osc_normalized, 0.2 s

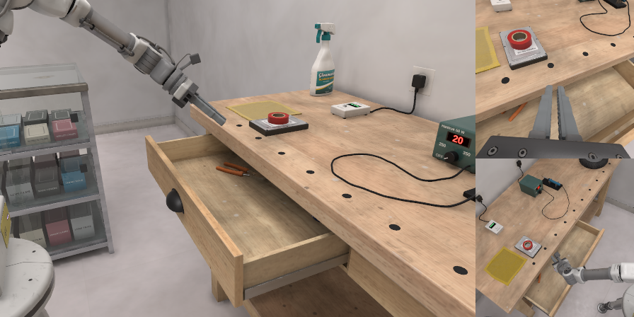R 627 118 214, 66 -37 -65, -49 -87 0, 8. Camera 251 -761 521, 40 82 -40, 90 -44 0

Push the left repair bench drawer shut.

[-0.285, -0.052, -0.052, -0.012, -0.028, -0.129, 0.82]
